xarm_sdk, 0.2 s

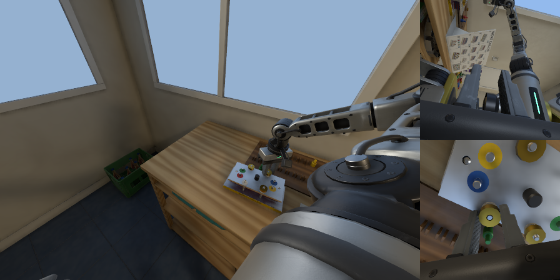R 238 -506 867, 0 0 -100, 50 86 0, 27. L 302 102 1001, -32 -95 0, -1 0 100, 25. Base. Camera 105 -58 1321, 60 -54 -59, -67 -75 0
right.set_servo_cartesian([238.1, -506.0, 866.8, -179.8, 0.1, 149.9])
right.set_gripper_position(206)
left.set_servo_cartesian([302.2, 101.9, 1000.9, 90.0, -0.4, -18.4])
left.set_gripper_position(191)
base.move(0.0, 0.0, 0.0)

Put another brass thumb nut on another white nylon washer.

right.set_servo_cartesian([235.3, -504.6, 865.8, -179.9, -0.1, 120.8])
right.set_gripper_position(3)
left.set_servo_cartesian([301.9, 101.8, 1001.2, 90.0, -0.4, -18.4])
base.move(-0.1, 0.0, 0.0)
